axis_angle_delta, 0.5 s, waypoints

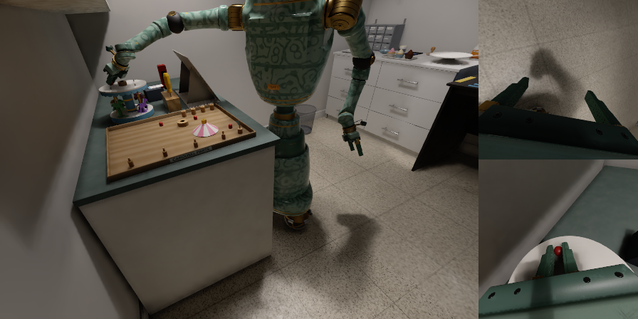R 517 -747 985, 19 -74 -65, -97 -26 1, 16. L -123 392 543, 8 46 -89, 84 45 31, 110. Base. Camera 1104 468 1233, -67 -49 -55, -56 83 -6

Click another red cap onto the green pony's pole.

right position: 0.1 0.8 4.4; rotation: 0.06 -0.02 -1.00 0.5; gripper: 3.4
left position: 0.0 0.0 0.0
base: 0.0 0.0 0.0
